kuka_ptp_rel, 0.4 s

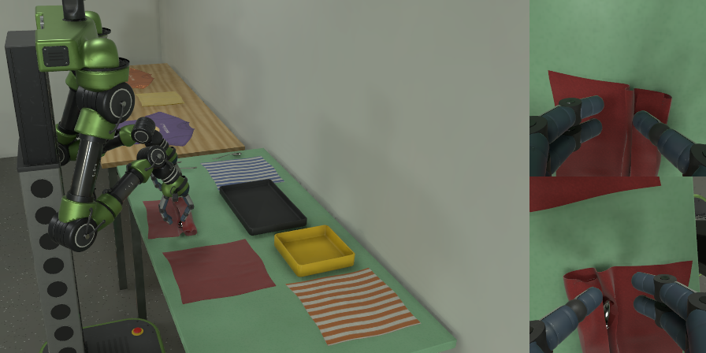R joints -38 -31 146 -27 -84 -140, 284 -129 71, -1 0 -100, -99 12 1, 26, tips 0 -22 146, 12 21 147, -12 21 146. L joints -31 -30 145 -17 -79 -155, 301 128 71, 0 0 -100, 100 -7 0, 26, tips 0 22 146, 12 -21 147, -12 -21 147. Torso joints 637. Base. Camera -33 -1777 1014, 32 85 -43, 94 -34 3

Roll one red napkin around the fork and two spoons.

R: PTP_REL {A1 1.24, A2 0.70, A3 -0.56, A4 0.79, A5 0.15, A6 -1.09}
R: GRIP(26.1)
L: PTP_REL {A1 0.77, A2 0.59, A3 -0.57, A4 0.58, A5 0.21, A6 -0.60}
SET_base({forward -57.1, left 9.6, turn_left -1.79})
